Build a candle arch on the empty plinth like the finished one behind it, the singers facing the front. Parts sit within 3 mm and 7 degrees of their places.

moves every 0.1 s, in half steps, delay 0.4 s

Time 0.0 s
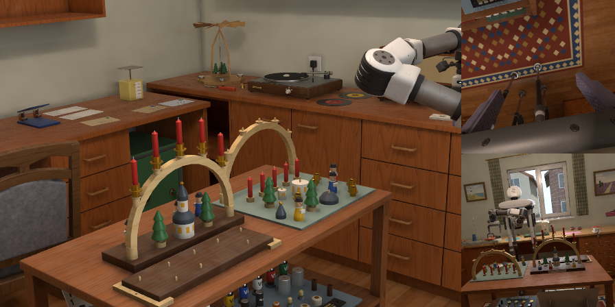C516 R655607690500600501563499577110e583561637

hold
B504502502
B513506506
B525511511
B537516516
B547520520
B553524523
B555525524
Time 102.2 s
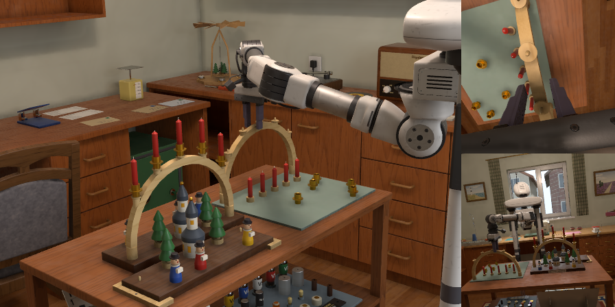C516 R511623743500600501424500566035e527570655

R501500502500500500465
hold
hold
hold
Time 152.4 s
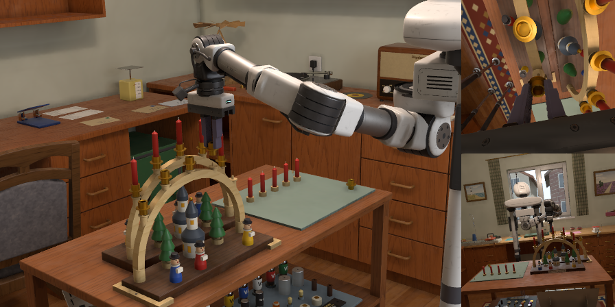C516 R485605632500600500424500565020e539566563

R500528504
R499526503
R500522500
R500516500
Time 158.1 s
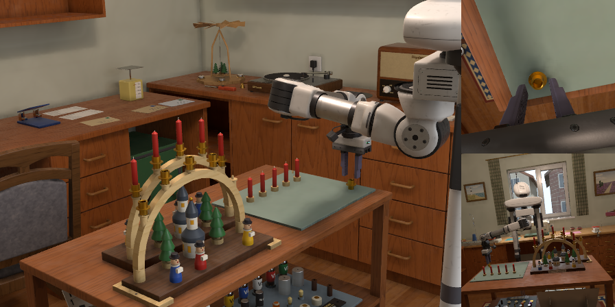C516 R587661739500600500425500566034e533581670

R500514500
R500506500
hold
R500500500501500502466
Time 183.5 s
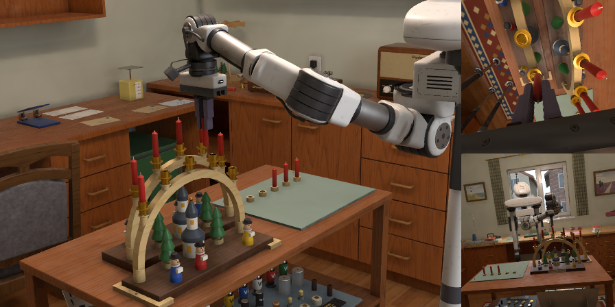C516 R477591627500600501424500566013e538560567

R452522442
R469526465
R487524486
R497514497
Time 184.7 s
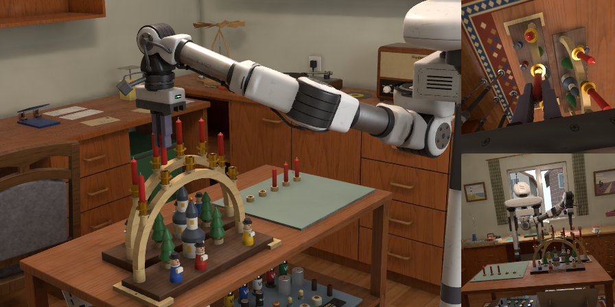C516 R459596601500600500424500566013e537565566

R500510500
hold
hold
R500502500502500499514
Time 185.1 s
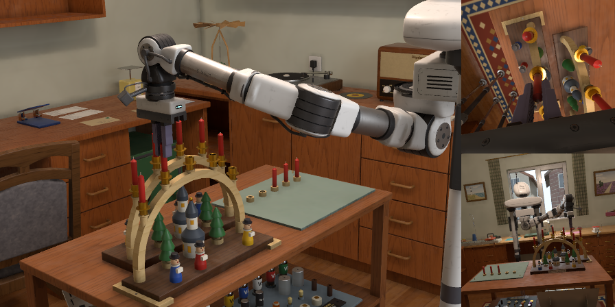C516 R459602601500600500425500566013e537568565

hold
hold
hold
hold
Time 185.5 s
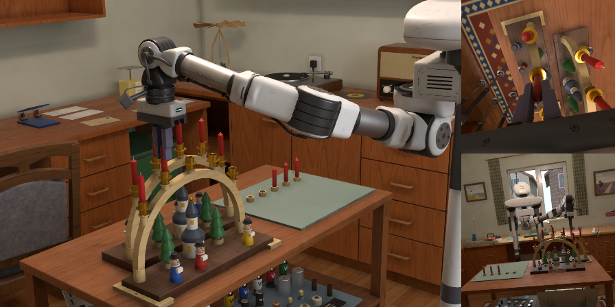C516 R459602601500600500425500566013e537568565

hold
hold
hold
hold
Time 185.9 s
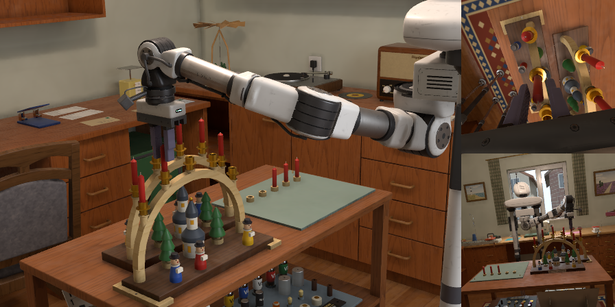C516 R459602602500600501425499566027e537568565

R500484500
R500466500
R504442505
R510428513
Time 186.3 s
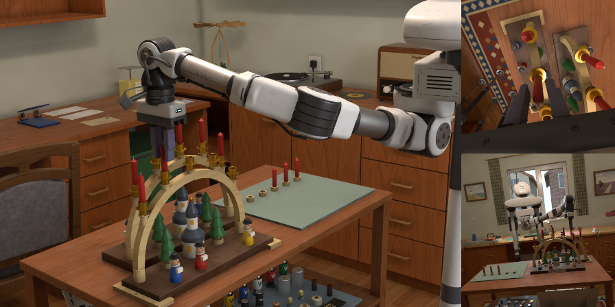C516 R459602602500600501425499566027e537568565

R529434535
R548456558
R559482574
R564500585
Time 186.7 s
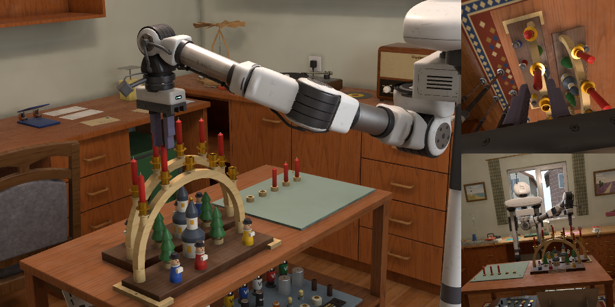C516 R460591603500600501424499566027e537562568

R566514589499500498500
R564522590
R560528591500500500500
R558532592e490496517
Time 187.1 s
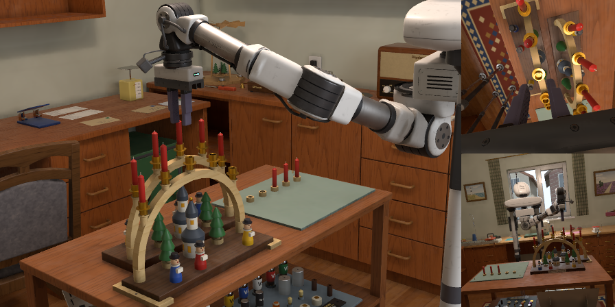C516 R471585618499600500424499566027e539559568

R556534591
R555536589
R553540590
R550542592
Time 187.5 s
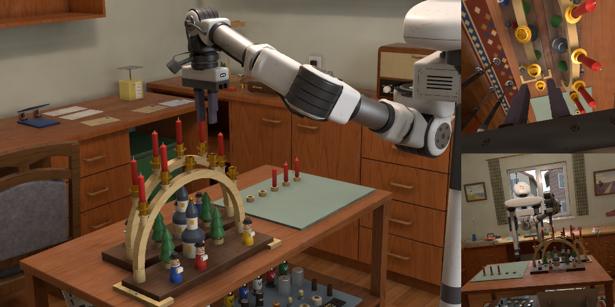C516 R485591638499600500424500565027e537558570

R548542593
R547542591500500500500
R545544592
R543546592
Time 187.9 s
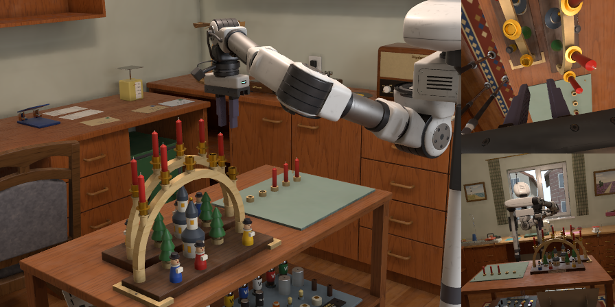C516 R496600658500600500425500566027e532559578

R541546593
R539546592
R539548592
R537550593
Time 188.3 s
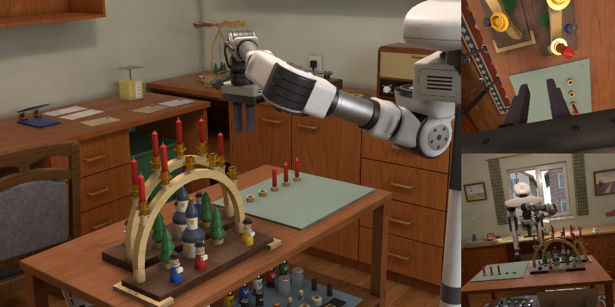C516 R506609679500600500425500566027e526560592

R535552594
R533552593
R533552593
R530554592
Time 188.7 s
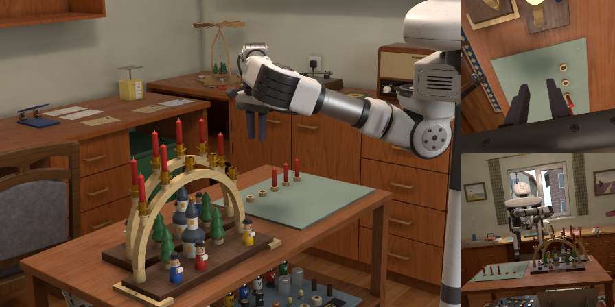C516 R515620699500600500425500566027e521563610

R527558591
R525558590
R522556580
R518550564
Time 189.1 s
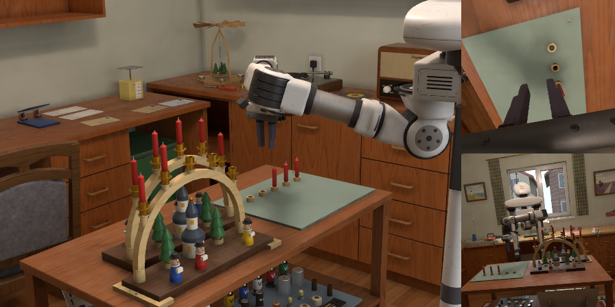C516 R522632719500600500425500566027e520569630

R511538539
R504526520
R501514508
hold
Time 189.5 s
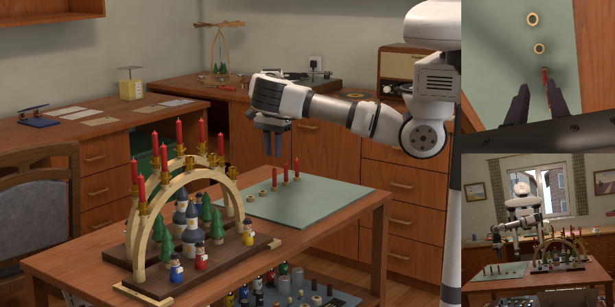C516 R527644737500600500425500566027e522577648

hold
hold
hold
R497518499
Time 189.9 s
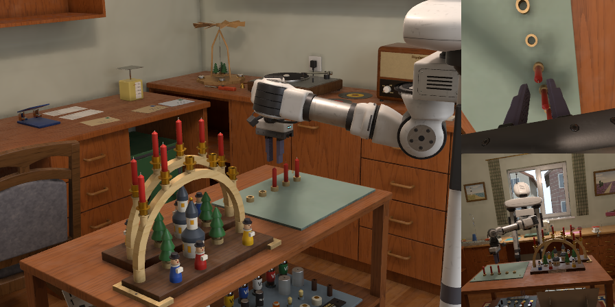C516 R527648739500600500425500566027e523579651

R496536500
R497546499
R500548500
R500540500
R498528501
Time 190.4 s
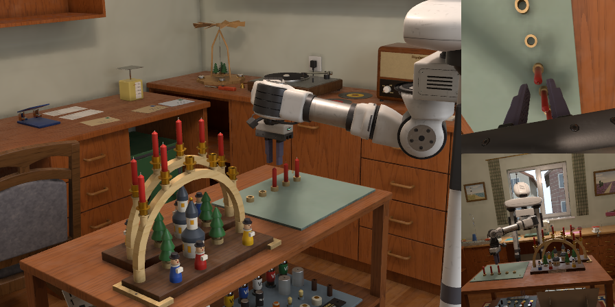C516 R527651739500600500425500566027e523581651

R500516500500498500500
hold
hold
R500498500500500500473
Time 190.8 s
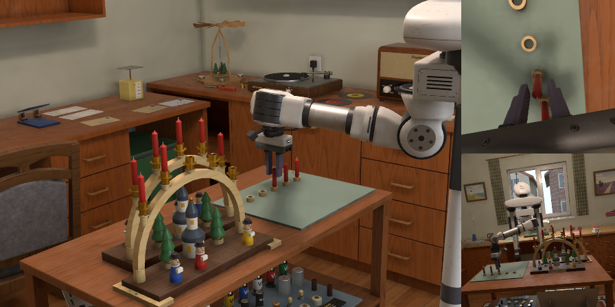C516 R527660739500600500425500566027e522585651

hold
hold
hold
hold
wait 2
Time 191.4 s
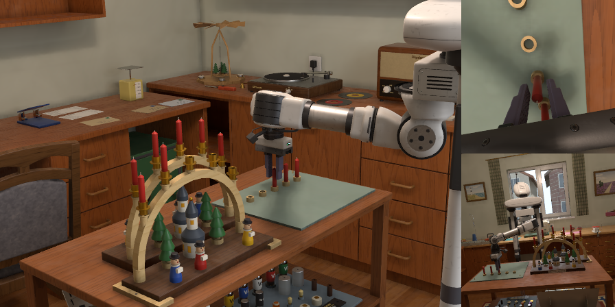C516 R527661739500600500424500565027e522585651

hold
R500484500
R499466498
R497448484
R493434464
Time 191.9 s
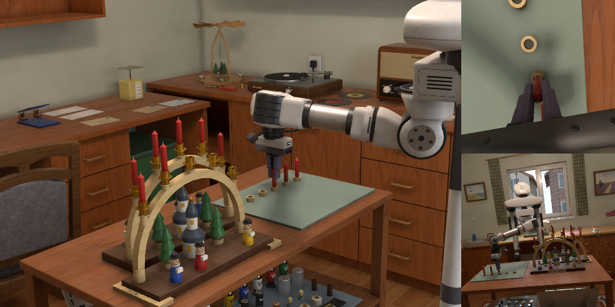C516 R527661739500600500424500565013e522585651

R488428439
R485430421
R481436412
R477440409
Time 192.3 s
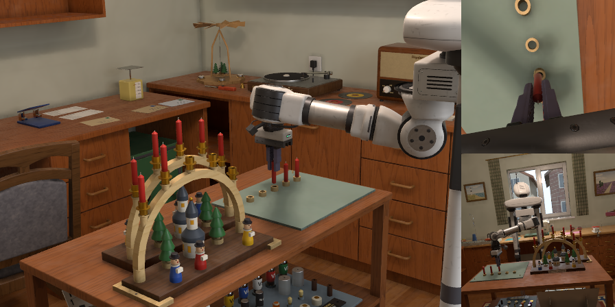C516 R526650736500600501424499565013e521579647

R476442406
R473444405
R471446406
R469446406
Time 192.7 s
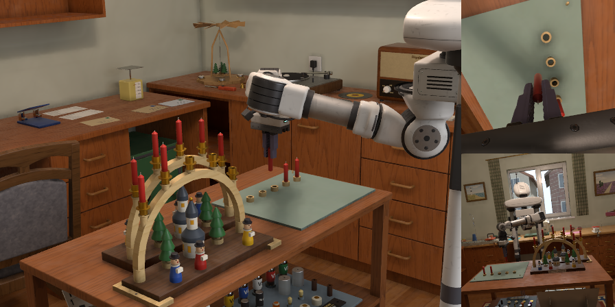C516 R522635717500600501424499565013e519570628

R467448407
R465450406
R460452406
R461452408
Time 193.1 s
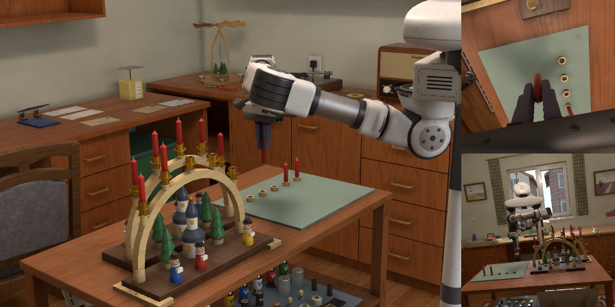C516 R517625699500600501424499565013e520565612

R459452409
R457454408500502500500
R453456409
R451456410
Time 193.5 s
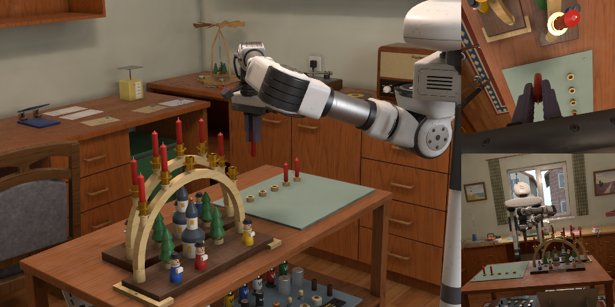C516 R508612676500600501424499565013e527561588

R449458411
R447460410
R445462411
R443464411e521490478
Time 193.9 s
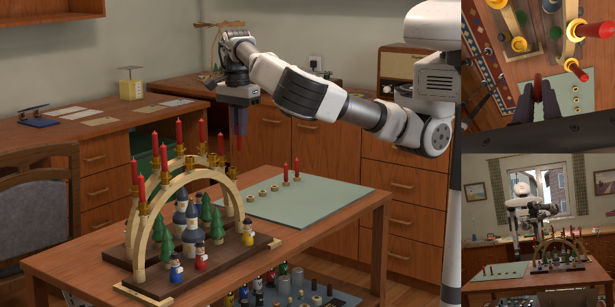C516 R498602656500600501425499566013e533560575

R439466413
R438470416
R443482425
R452494436
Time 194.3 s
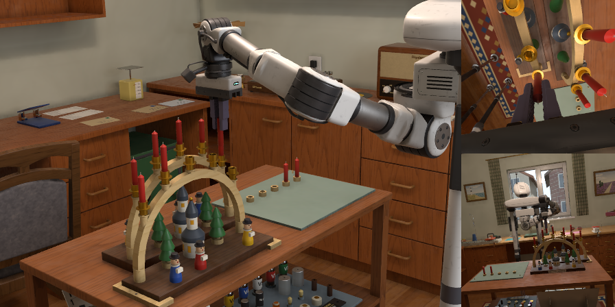C516 R486594636500600501425499566013e539559567

R466506458500500500500
R481514478
hold
R499504498
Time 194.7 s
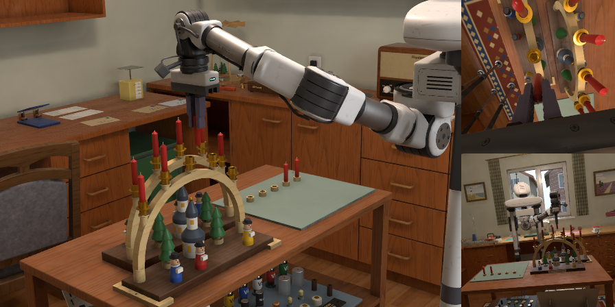C516 R474589619500600500425500566013e540559566

hold
hold
R500512504
R500522504
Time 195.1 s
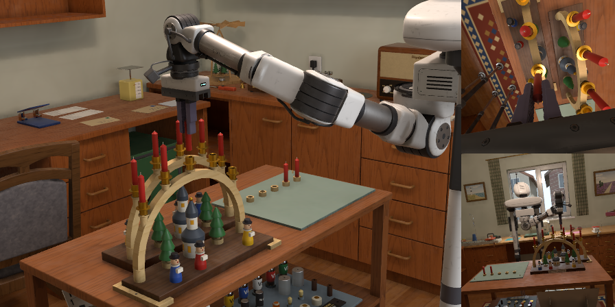C516 R471591616500600500425500566013e540561565

R499526503
R500524500
R500522500
R500518500
R500510500
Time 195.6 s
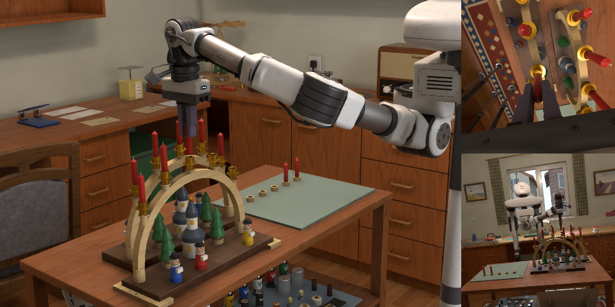C516 R471594617500600500425500566013e539563564

hold
hold
R500502500500500500514
hold
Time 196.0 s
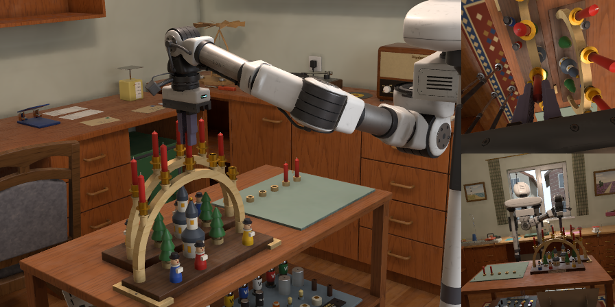C516 R471599617500600500425500566013e539564564

hold
hold
hold
hold
hold
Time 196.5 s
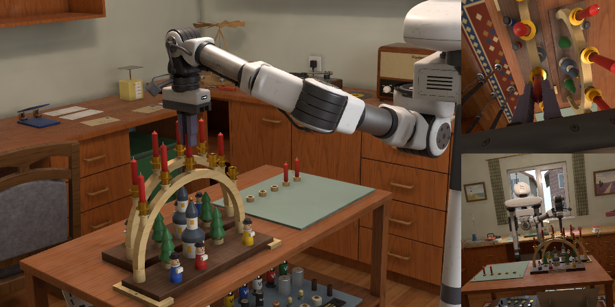C516 R471599617500600500425500566021e539564563

hold
hold
hold
hold
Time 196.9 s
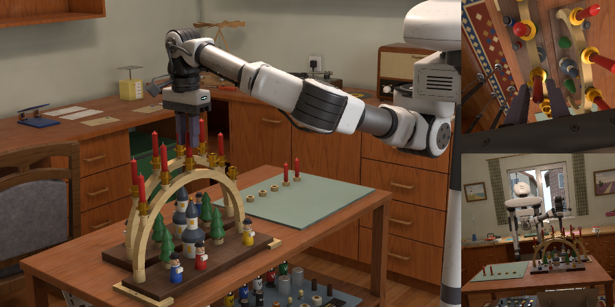C516 R471599617500600500425500566027e539564563

R500486500
R500466500
R502442504
R508428512
R520436539
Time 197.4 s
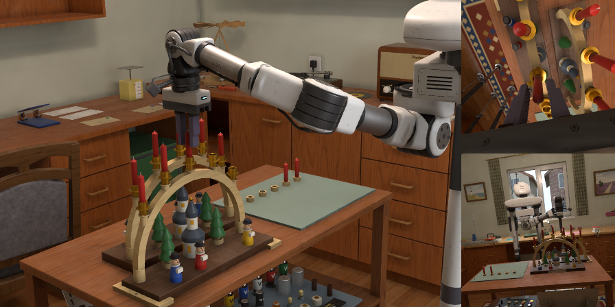C516 R471598617500600500425500566027e539564564

R532456562
R541482582
R546502593
R548516597
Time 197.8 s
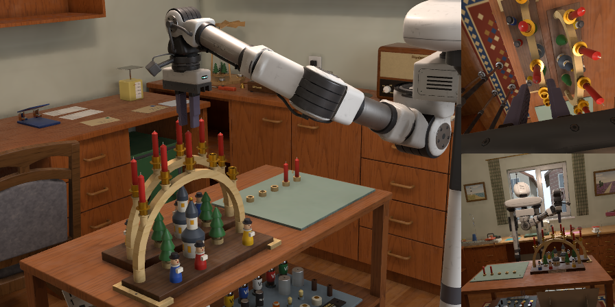C516 R473584621500600500424499566027e539557568

R547524595
R546530593
R546534593500500500500e480496539
R546538593e480496544
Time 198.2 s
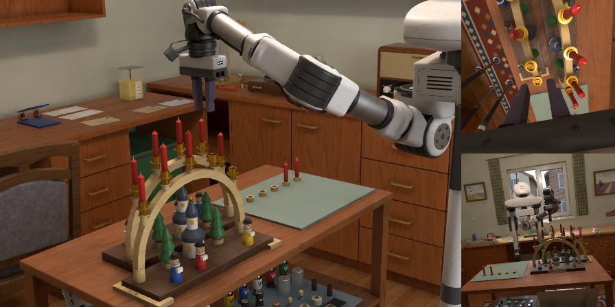C516 R482583638500600500424500566027e537555573

R545538592
R544542590
R544544590
R544544590
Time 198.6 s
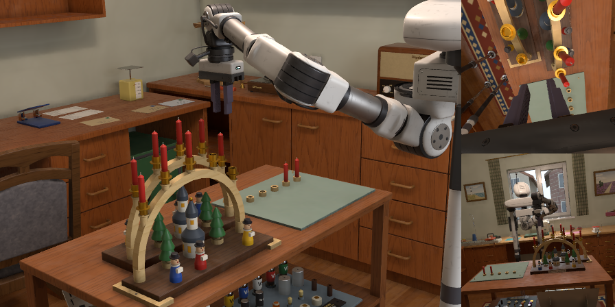C516 R493591661499600500424500566027e532554583

R544544590500500500500
R544546590e473526571
R543548588e469544573
R543550586
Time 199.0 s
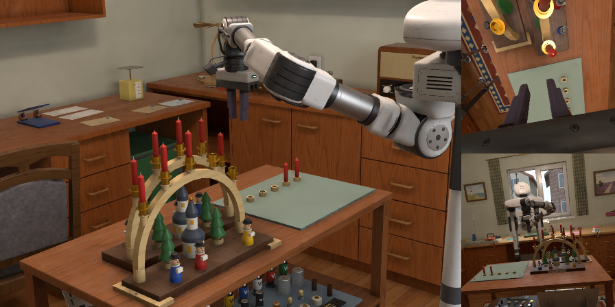C516 R501599678500600500425500566027e528555592

R543550586
R543550588
R541552587
R540554585
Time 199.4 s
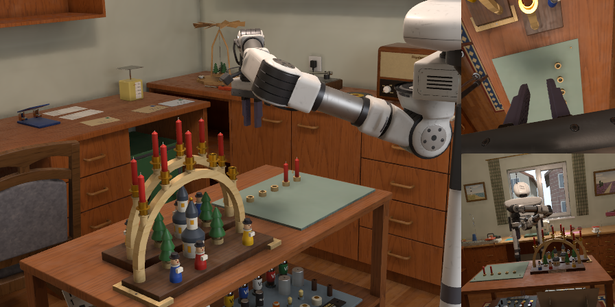C516 R512611700500600500425500566027e521562612

R542554584
R542556584
R542558584
R541560582
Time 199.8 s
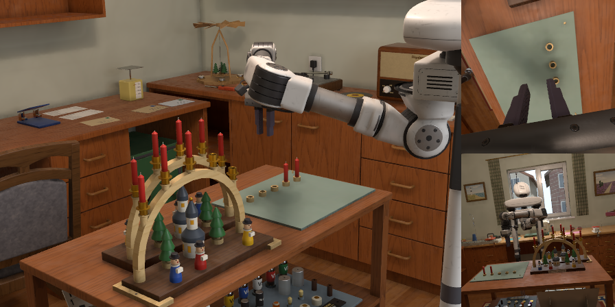C516 R521622719500600500425500566027e520567630

R539560579
R533556569
R527552556
R517540534
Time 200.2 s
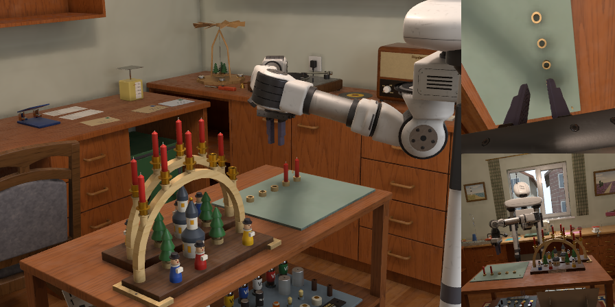C516 R530635738500600500425500566027e523573649

R507526516
R503512507
R501504502
hold
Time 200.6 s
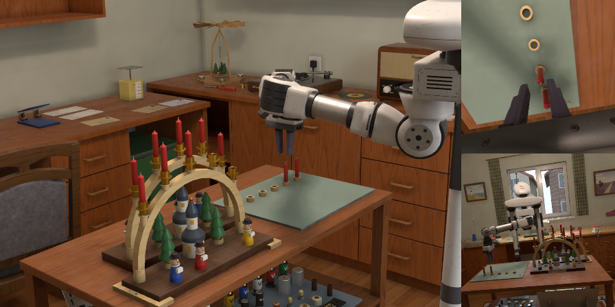C516 R536646750500600500425500566027e528580661

hold
R500516500
R498534501
R498546501
R498546501500498500500
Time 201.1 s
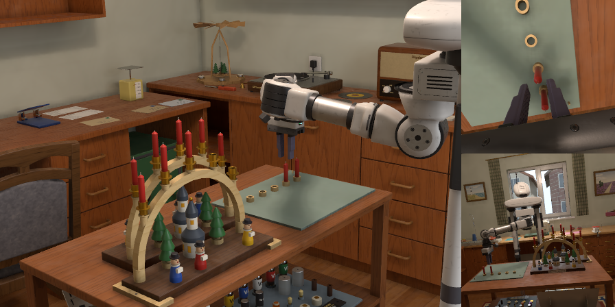C516 R537648751500600500425500566027e528581662

R500540500
R500528500
R500514500
hold
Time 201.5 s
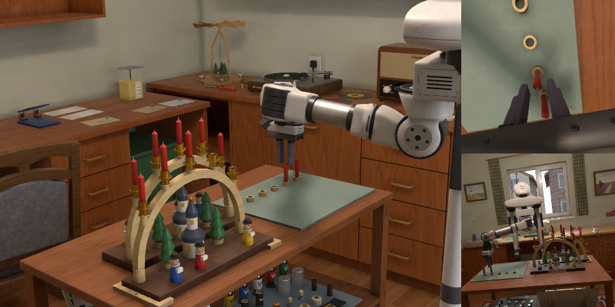C516 R536654751500600500425500566027e528584662

hold
R500500500500500500473
hold
hold
